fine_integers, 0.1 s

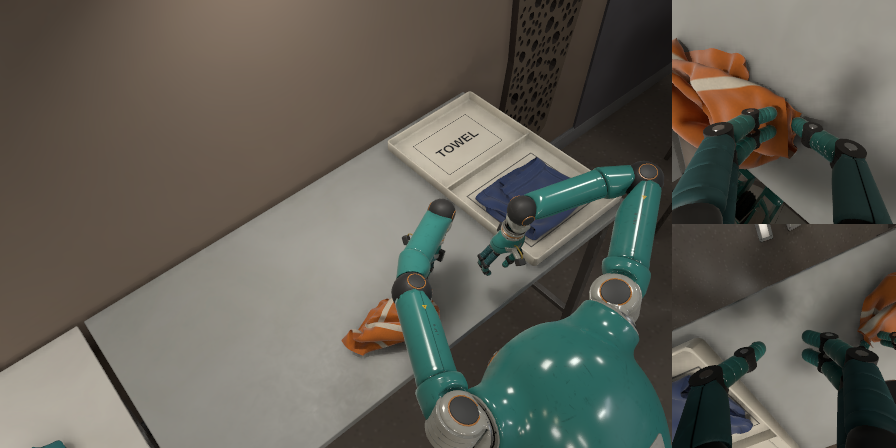R 399 -207 905, 10 10 -99, 28 95 13, 40, tips 0 -29 146, 12 28 147, -12 28 147. L 515 -34 830, -16 44 -88, 30 -83 -47, 15, tips 0 17 145, 12 -16 147, -12 -16 146. Base. Camera -257 657 2367, 55 -32 -77, -57 -82 -7
39899,-20653,90543,4495,30187,1809,3951,0,-2897,14577,1151,2759,14683,-1152,2768,14712,51538,-3426,82969,-26169,-4626,1161,1529,0,1660,14506,1151,-1586,14663,-1151,-1573,14645,0,0,0

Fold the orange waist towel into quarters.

39897,-20645,90544,4494,30187,1813,3967,0,-2908,14573,1151,2769,14677,-1152,2778,14705,51683,-3598,82969,-26175,-4625,1138,746,0,1260,14506,1152,-1086,14663,-1152,-1073,14645,1,-6,0
